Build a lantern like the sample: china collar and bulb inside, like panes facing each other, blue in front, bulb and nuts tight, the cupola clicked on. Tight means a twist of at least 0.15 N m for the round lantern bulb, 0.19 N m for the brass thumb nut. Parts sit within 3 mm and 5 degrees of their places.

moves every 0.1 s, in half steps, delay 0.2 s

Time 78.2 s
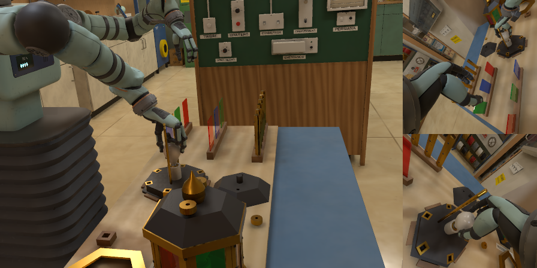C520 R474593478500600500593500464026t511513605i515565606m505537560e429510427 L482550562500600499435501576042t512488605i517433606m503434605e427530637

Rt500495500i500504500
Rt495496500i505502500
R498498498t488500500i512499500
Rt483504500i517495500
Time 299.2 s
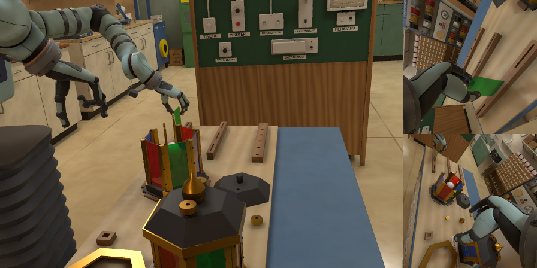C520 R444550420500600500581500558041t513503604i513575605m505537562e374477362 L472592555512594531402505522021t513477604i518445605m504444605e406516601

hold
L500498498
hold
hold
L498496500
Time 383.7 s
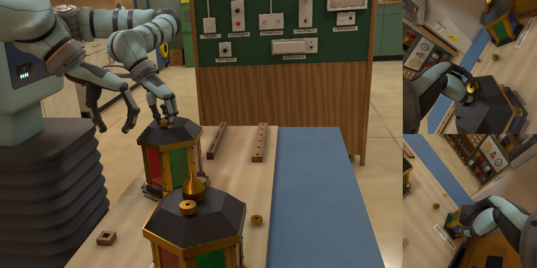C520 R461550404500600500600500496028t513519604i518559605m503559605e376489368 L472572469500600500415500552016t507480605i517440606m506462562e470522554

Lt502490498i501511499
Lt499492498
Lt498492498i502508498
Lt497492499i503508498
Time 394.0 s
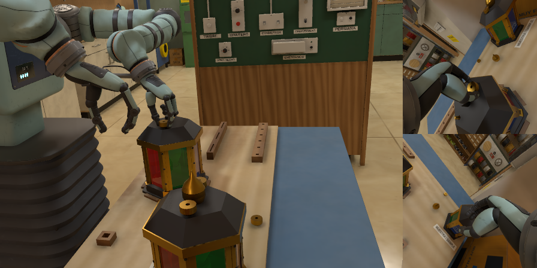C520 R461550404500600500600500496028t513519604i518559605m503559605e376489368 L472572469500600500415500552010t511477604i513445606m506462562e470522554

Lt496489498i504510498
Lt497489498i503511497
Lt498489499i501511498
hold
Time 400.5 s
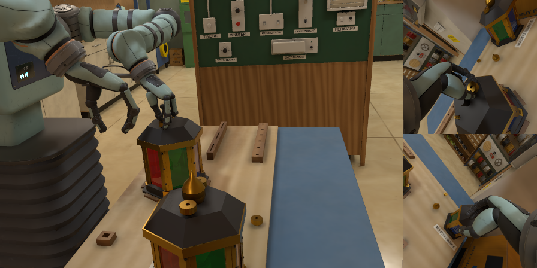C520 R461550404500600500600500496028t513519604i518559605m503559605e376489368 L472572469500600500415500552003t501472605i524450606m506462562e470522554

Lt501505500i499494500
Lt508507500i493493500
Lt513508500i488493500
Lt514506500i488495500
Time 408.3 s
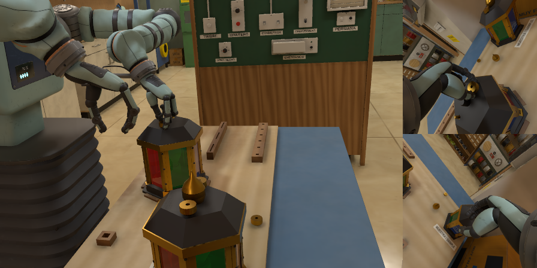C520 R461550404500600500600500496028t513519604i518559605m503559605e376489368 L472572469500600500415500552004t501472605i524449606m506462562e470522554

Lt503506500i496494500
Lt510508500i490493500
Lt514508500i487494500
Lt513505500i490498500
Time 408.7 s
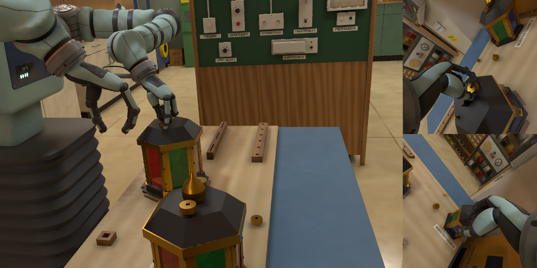C520 R461550404500600500600500496028t513519604i518559605m503559605e376489368 L472572469500600500415500552007t497474604i526446606m506462562e470522554

Lt508499499i494503499
Lt504493499i498509499
Lt502490498i500512498
Lt499491499i501511498
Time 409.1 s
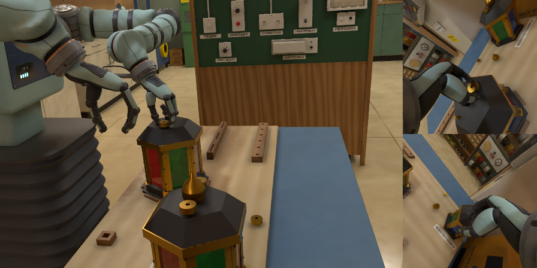C520 R461550404500600500600500496028t513519604i518559605m503559605e376489368 L472572469500600500415500552016t511480604i513440606m506462562e470522554

Li503509498
Lt498492499
Lt497491498i504509498
Lt496491498i505509498
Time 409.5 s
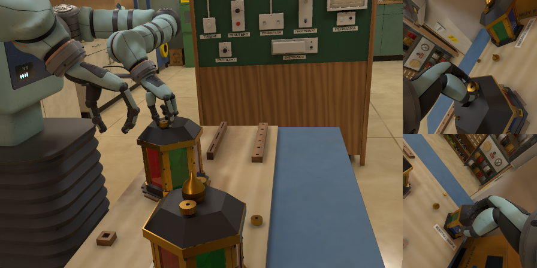C520 R461550404500600500600500496028t513519604i518559605m503559605e376489368 L472572469500600500415500552010t511476604i513445606m506462562e470522554

Lt495490498i504510497
Lt496489499i503511498
Lt498489499i502511498
Lt499489499
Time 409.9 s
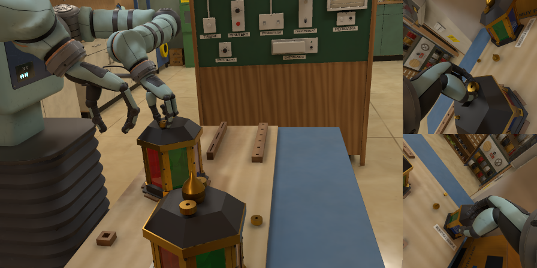C520 R461550404500600500600500496028t513519604i518559605m503559605e376489368 L472572469500600500415500552008t506475604i519446606m506462562e470522554

Lt496499500i504501500
Lt495502500i505498500
Li504497500
Lt500505500i499495500
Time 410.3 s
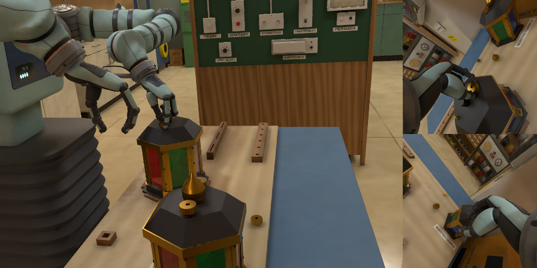C520 R461550404500600500600500496028t513519604i518559605m503559605e376489368 L472572469500600500415500552003t500472605i524449606m506462562e470522554

Lt507508500i492493500
Lt512509500i487493500
Lt514507500i488495500
Lt510501499i492501499
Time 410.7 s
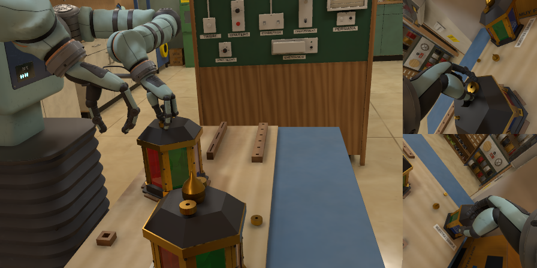C520 R461550404500600500600500496028t513519604i518559605m503559605e376489368 L472572469500600500415500552009t498475604i525444606m506462562e470522554

Lt506494499i497507499
Lt503490498i500511498
Lt500491499i502512498
Lt499492499
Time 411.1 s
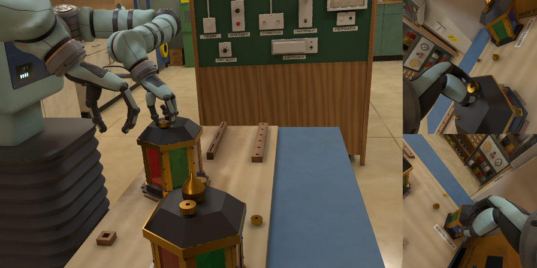C520 R461550404500600500600500496028t513519604i518559605m503559605e376489368 L472572469500600500415500552014t511478604i513441606m506462562e470522554

Lt498492499i502508498
Lt497492498i503509498
Lt496491498i504509498
Lt496490498i505510498
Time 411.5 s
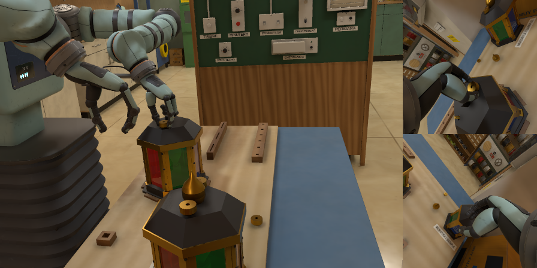C520 R461550404500600500600500496028t513519604i518559605m503559605e376489368 L472572469500600500415500552010t511476604i514445606m506462562e470522554

Lt496489499i504510498
Lt497489499i502511498
Lt499489499i501510498
Lt496498500i503502500
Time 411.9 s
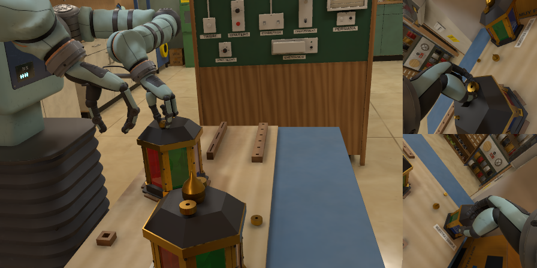C520 R461550404500600500600500496028t513519604i518559605m503559605e376489368 L472572469500600500415500552007t505474604i521447606m506462562e470522554

Lt495501500i504499500
Lt495502500i504498500
Lt498504500i501496500
Lt505507500i496494500
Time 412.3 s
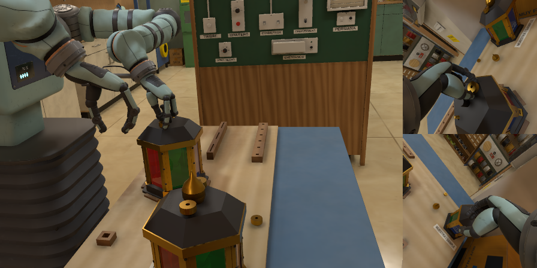C520 R461550404500600500600500496028t513519604i518559605m503559605e376489368 L472572469500600500415500552004t499472605i525449606m506462562e470522554

Lt511508500i489493500
Lt515508500i487494500
Lt512504500i490499499
Lt508497499i496505499
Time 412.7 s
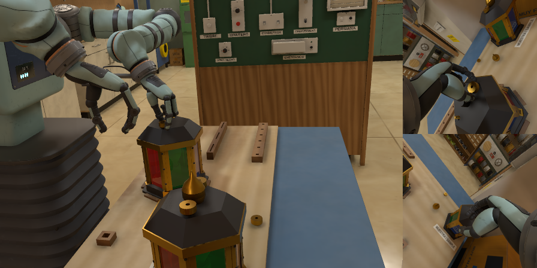C520 R461550404500600500600500496028t513519604i518559605m503559605e376489368 L472572469500600500415500552011t500476604i522443606m506462562e470522554

Lt504492499i499510499
Lt502490498i501511498
Lt499492499
Lt498492499i502508498
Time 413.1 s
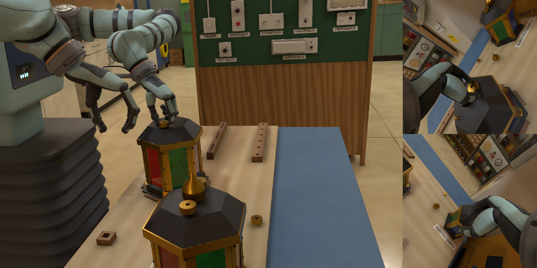C520 R461550404500600500600500496028t513519604i518559605m503559605e376489368 L472572469500600500415500552012t512477604i513443606m506462562e470522554

Lt497492498i503508498
Lt496491498i504509498
Lt496490498i505509498
Lt496490499i504510498
Lt497489499i503511498
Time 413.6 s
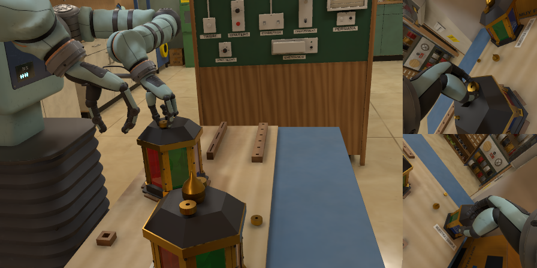C520 R461550404500600500600500496028t513519604i518559605m503559605e376489368 L472572469500600500415500552010t509476604i515445606m506462562e470522554

Lt498489499i502511498
hold
Lt496499500i504501500
Lt494502500i504497500
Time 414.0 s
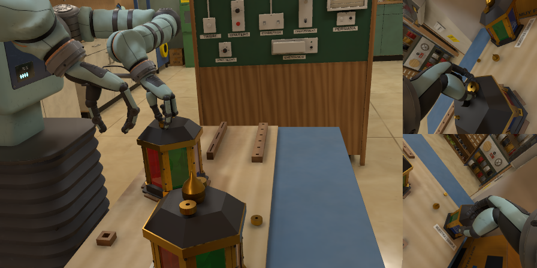C520 R461550404500600500600500496028t513519604i518559605m503559605e376489368 L472572469500600500415500552005t502473604i523448606m506462562e470522554

Lt496504500i503496500
Lt502506500i498494500
Lt509508500i491493500
Lt514508500i487493500
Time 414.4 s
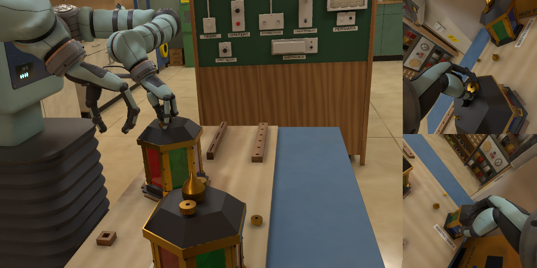C520 R461550404500600500600500496028t513519604i518559605m503559605e376489368 L472572469500600500415500552006t497473604i527447606m506462562e470522554

Lt514505500i489497500
Lt509500499i493502499
Lt505494499i498508499
Lt502490499i500511498
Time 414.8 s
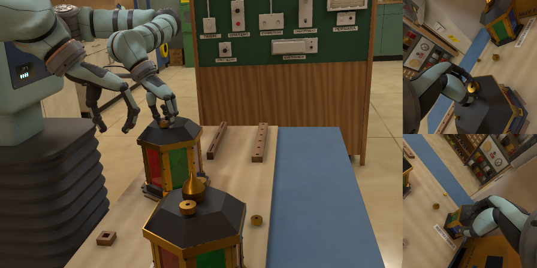C520 R461550404500600500600500496028t513519604i518559605m503559605e376489368 L472572469500600500415500552016t508479604i515440606m506462562e470522554

Lt499491499i501512498
Li502511498
Lt498492498i503508498
Lt497492498i504509498
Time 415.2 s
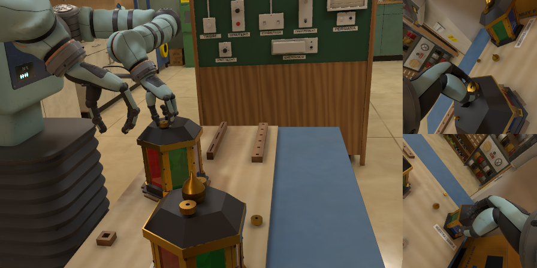C520 R461550404500600500600500496028t513519604i518559605m503559605e376489368 L472572469500600500415500552010t511477604i513445605m506462562e470522554

Lt496491499i504509498
Lt496490499i504510498
Lt497489499i504510498
Lt497488498i502511497
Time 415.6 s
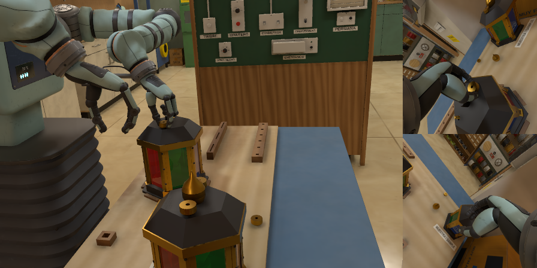C520 R461550404500600500600500496028t513519604i518559605m503559605e376489368 L472572469500600500415500552010t508476604i517446606m506462562e470522554

Li501511497
Lt501492499i500507498
Lt498497500i501503499
Lt495502500i503498500
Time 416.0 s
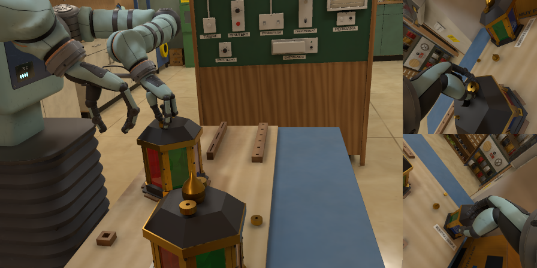C520 R461550404500600500600500496028t513519604i518559605m503559605e376489368 L472572469500600500415500552004t502472604i523449606m506462562e470522554

Lt495503500i503497500
Lt500506499i499494500
Lt507508500i493492500
Lt513508500i488493500
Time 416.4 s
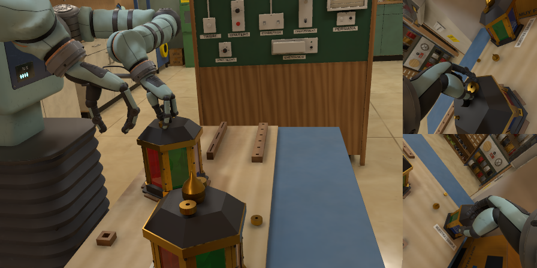C520 R461550404500600500600500496028t513519604i518559605m503559605e376489368 L472572469500600500415500552005t497473604i527448605m506462562e470522554

Lt514507500i488495500
Lt501500500i500501500
Lt504502501i497499500m499501500
Lt504502501
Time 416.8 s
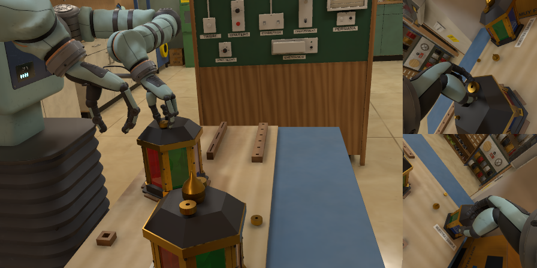C520 R461550404500600500600500496028t513519604i518559605m503559605e376489368 L472572469500600500415500552016t507480604i516440605m506462562e470522554

Lt506496500i496501500
Lt505493500i499505500
Lt503494500
Lt502495500i499506500
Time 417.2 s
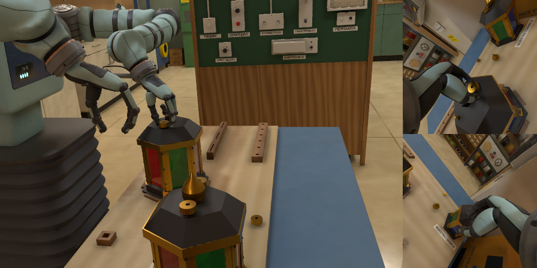C520 R461550404500600500600500496028t513519604i518559605m503559605e376489368 L472572469500600500415500552016t509480605i513440606m505463562e470522554

Lt502500500i500504500
Lt502495499i500505499
Lt502492498i501507498m500500497
Lt502491498
Lt502491498i501508498
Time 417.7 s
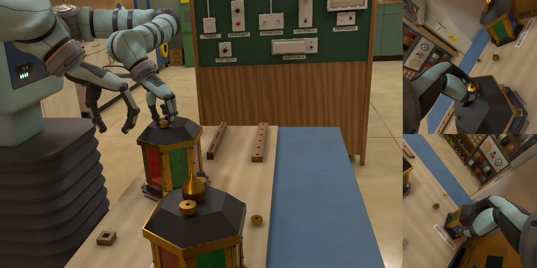C520 R461550404500600500600500496028t513519604i518559605m503559605e376489368 L472572469500600500415500552011t511477605i513444606m505463562e470522554

Lm500500497
hold
hold
Lm500500498
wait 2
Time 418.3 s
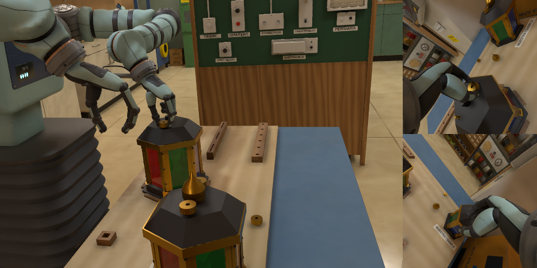C520 R461550404500600500600500496028t513519604i518559605m503559605e376489368 L472572469500600500415500552010t511476605i513444606m505463556e470522554

Lm500500498
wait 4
Lt500497499i500503499m500500501
Lt500504500i500496500m500500502
Lt500505500i500495500m500500503
hold
Lt501503500i499498500m500500502
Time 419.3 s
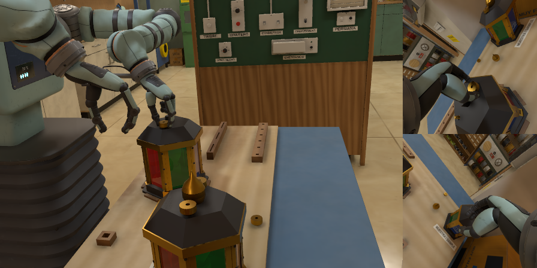C520 R461550404500600500600500496028t513519604i518559605m503559605e376489368 L472572469500600500415500552012t511477604i513442605m505463555e470522554

Lt502503500
Lt502501500i500501500m500500502
Lt501497500i500505500
Lt501492500i501509499
Lt501489499i501513498
Lt499491499m500500501
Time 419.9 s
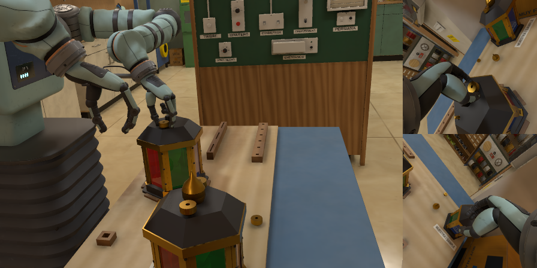C520 R461550404500600500600500496028t513519604i518559605m503559605e376489368 L472572469500600500415500552015t512479604i512440606m505463558e470522554

Li502509498
Lt498491498i503509498
Lt497491498i504509498
Lt495490498i504510498
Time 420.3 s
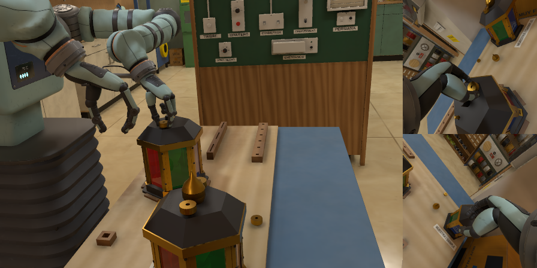C520 R461550404500600500600500496028t513519604i518559605m503559605e376489368 L472572469500600500415500552010t511476605i513444606m505463559e470522554

Lt495489499i504511498
Lt496488499i504511498
Lt497487498i503512497
Lt499488498
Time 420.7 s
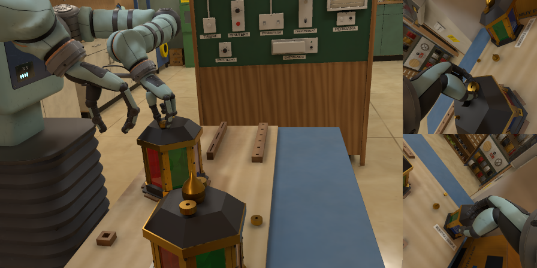C520 R461550404500600500600500496028t513519604i518559605m503559605e376489368 L472572469500600500415500552007t506475605i519446606m505463559e470522554

Lt496497499i503502499
Lt495500500i504499500
Lt496502500i504498500
L498498502t500504500i499495500
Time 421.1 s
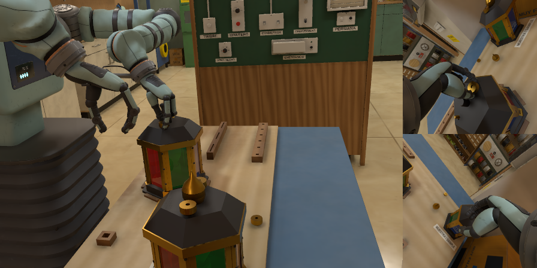C520 R461550404500600500600500496028t513519604i518559605m503559605e376489368 L472572469500600500415500552003t499471605i525449606m505463559e470522554

Lt507507500i493493500
Lt513508500i487492500
Lt515507500i487495500
Lt511502500i492501500
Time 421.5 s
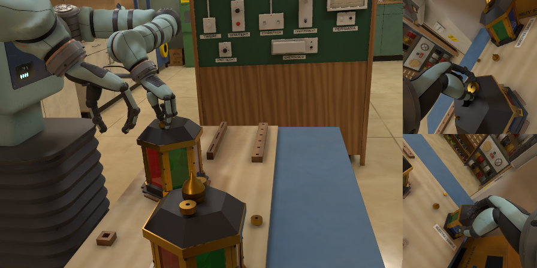C520 R461550404500600500600500496028t513519604i518559605m503559605e376489368 L472572469500600500415500552009t500475604i523443606m505463560e470522554

Lt505495499i497507499
Lt503490499i501511499
Lt499490498i501511498
hold
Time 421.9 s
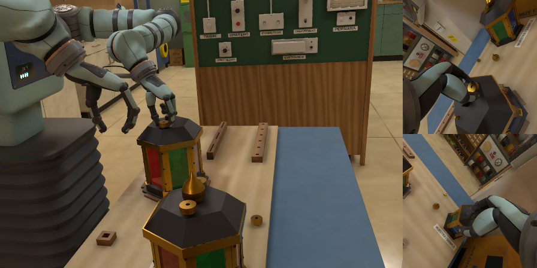C520 R461550404500600500600500496028t513519604i518559605m503559605e376489368 L472572469500600500415500552011t512477604i512443606m505463559e470522554

Lt498491498i502509498
Lt498491499i504509498
Lt497490499i505510498
Lt496489498i505510497
Lt496488498i504511497
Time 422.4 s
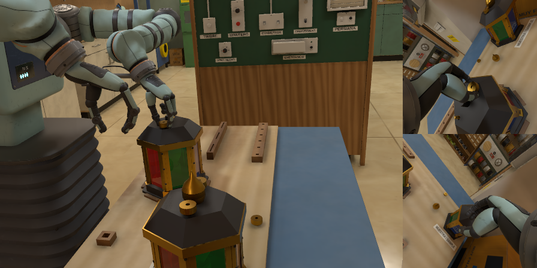C520 R461550404500600500600500496028t513519604i518559605m503559605e376489368 L472572469500600500415500552009t510476605i514444606m505463559e470522554

Lt497488498i503512497
Lt499488499
Lt495496500i502503500
Lt494499499i503500500
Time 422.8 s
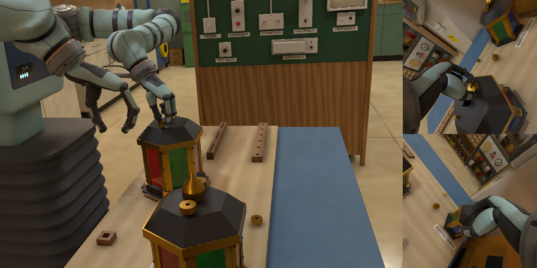C520 R461550404500600500600500496028t513519604i518559605m503559605e376489368 L472572469500600500415500552005t504474605i522448606m505463559e470522554

Lt494500499i504498500
Lt498502500i502497500
L498496502t504506500i496494500
Lt511508500i489492500
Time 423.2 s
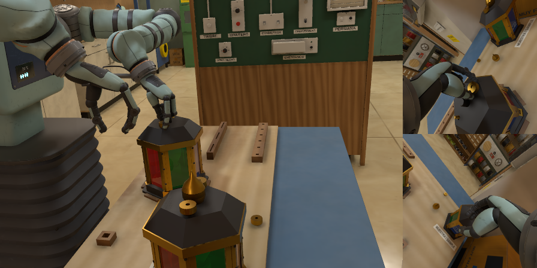C520 R461550404500600500600500496028t513519604i518559605m503559605e376489368 L472572469500600500415500552003t497472604i526449606m505463559e470522554

Lt515507500i486494500
Lt512504500i490498500
Lt507497499i496504499
Lt503491499i500510499
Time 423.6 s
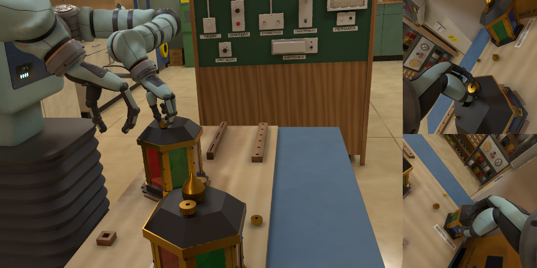C520 R461550404500600500600500496028t513519604i518559605m503559605e376489368 L472572469500600500415500552014t506478605i517441606m505463559e470522554

Lt501489498i501511498
Lt499491498
Lt498492498
Lt497491498i503509498
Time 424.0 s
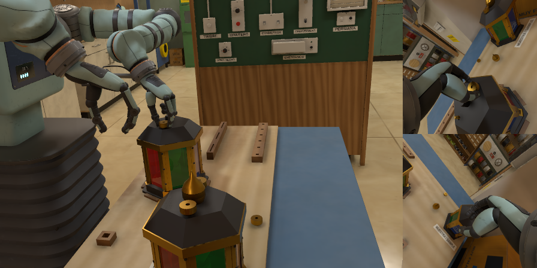C520 R461550404500600500600500496028t513519604i518559605m503559605e376489368 L472572469500600500415500552009t512476605i513445606m505463559e470522554

Lt496490498i504509498
Lt495489498i505510498
Lt495488499i504510498
Lt496488499i504511498
Lt497487499i502511498
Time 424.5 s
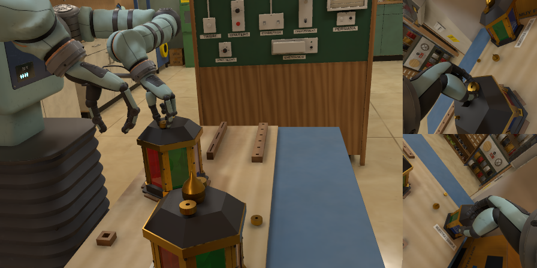C520 R461550404500600500600500496028t513519604i518559605m503559605e376489368 L472572469500600500415500552008t508475605i518446606m505463559e470522554

Li500511497
Lt495497499i503501500
Lt494500499i505499500
Lt495501499i503497500
